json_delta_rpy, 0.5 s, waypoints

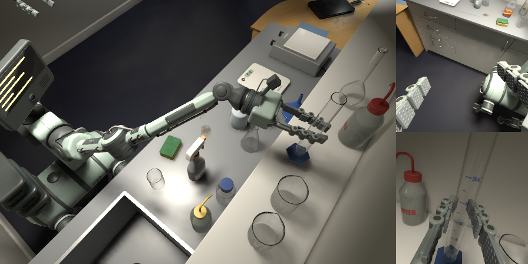R 441 -927 481, 22 -97 -11, -98 -22 1, 28. L 431 313 333, 27 -75 -60, -83 -50 25, 116. Camera 24 -925 1010, 39 36 -85, 62 -78 -4

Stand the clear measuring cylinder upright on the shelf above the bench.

{"right": {"position": {"x": 0.9, "y": -31.9, "z": -32.5}, "rotation": {"roll": -0.3, "pitch": -0.2, "yaw": 5.8}, "grip": 0.00}, "left": {"position": {"x": 0.1, "y": 0.2, "z": -0.1}}}
